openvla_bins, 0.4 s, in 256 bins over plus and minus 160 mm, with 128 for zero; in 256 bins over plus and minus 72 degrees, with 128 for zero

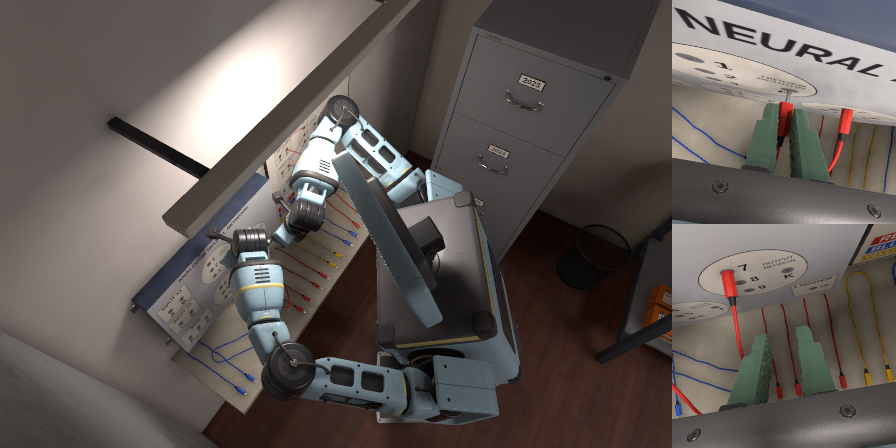R -163 32 1239, -44 26 86, 54 -69 49, 22. L -281 88 1190, -38 20 90, 54 -74 40, 11. Base. Camera 1346, 1 -54 -84

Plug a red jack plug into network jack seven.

128 128 128 128 128 128 52 121 124 130 128 128 128 0 128 128 128
